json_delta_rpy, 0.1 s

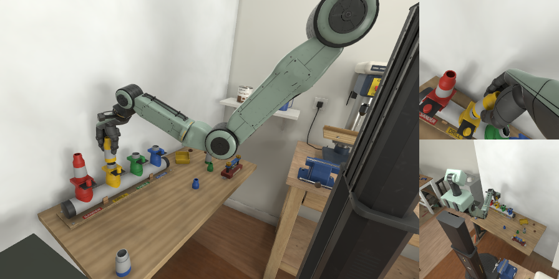R 750 88 233, 0 0 -100, 98 -18 0, 28, tips 19 32 148, 31 80 150, 9 79 150, -13 51 68. Base. Camera 120 588 610, 35 -85 -38, -90 -41 10

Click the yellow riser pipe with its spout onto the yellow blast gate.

{"arm": {"position": {"x": -1.0, "y": -0.8, "z": -4.4}, "rotation": {"roll": 0.0, "pitch": -0.2, "yaw": 0.0}, "grip": 0.11}}
